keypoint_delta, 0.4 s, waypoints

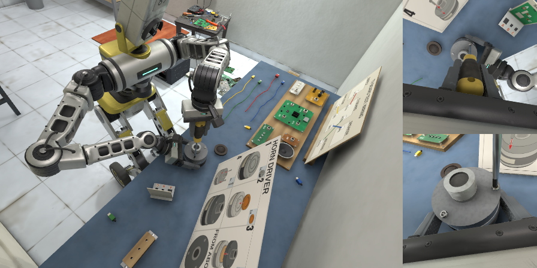R 49 733 494, 86 50 8, 9 0 -100, 92. L 46 543 459, -1 100 0, -98 -1 -21, 32. Base. Camera 1538, 8 77 64, 99 -10 0

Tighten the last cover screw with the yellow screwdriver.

R500500500500500495500500504 L498498500532501479468500522 B500500500
